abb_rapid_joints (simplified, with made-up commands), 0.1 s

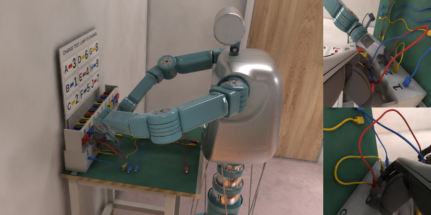R joints 88 -5 -124 54 66 -9 -15, 608 110 52, 64 2 -76, -6 100 -2, 3, tips 21 34 107, 18 59 108, 7 46 63. L joints 93 53 -104 90 116 -27 -86, 587 218 142, 57 -2 -82, 3 100 0, 8, tips 13 -30 107, 18 -64 108, 7 -43 74. Torso joints 318. Base. Camera 154 1277 847, 13 -89 -43, -98 -17 5
T_ROB_R: MoveAbsJ [87.6,-5.3,-123.5,54.4,65.9,-8.6,-15.0], v10, fine, tool0;
T_ROB_R: g_MoveTo 3.4;
T_ROB_R: Set_thumb [21.1,33.9,106.6];
T_ROB_R: Set_index [18.2,59.2,107.7];
T_ROB_R: Set_middle [6.6,45.5,63.0];
T_ROB_L: MoveAbsJ [92.6,52.9,-104.3,89.9,115.7,-27.5,-85.7], v10, fine, tool0;
T_ROB_L: g_MoveTo 8.4;
T_ROB_L: Set_thumb [13.5,-30.1,106.6];
T_ROB_L: Set_index [17.6,-63.9,107.6];
T_ROB_L: Set_middle [6.6,-43.2,74.3];
Set_torso [317.6];
Set_base [0.0,0.0,0.0];

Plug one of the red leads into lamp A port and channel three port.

T_ROB_R: MoveAbsJ [88.2,-6.1,-125.6,53.4,69.2,-7.4,-16.2], v100, fine, tool0;
T_ROB_R: g_MoveTo 0.0;
T_ROB_R: Set_thumb [20.3,51.6,96.4];
T_ROB_R: Set_index [22.1,43.3,97.9];
T_ROB_R: Set_middle [6.7,44.8,62.8];
T_ROB_L: MoveAbsJ [92.2,52.3,-103.5,88.5,116.5,-28.1,-87.0], v60, fine, tool0;
T_ROB_L: g_MoveTo 14.4;
T_ROB_L: Set_thumb [9.4,-24.1,108.6];
T_ROB_L: Set_index [17.2,-64.3,107.4];
T_ROB_L: Set_middle [6.5,-43.2,73.7];
Set_base [0.0,0.1,0.0];
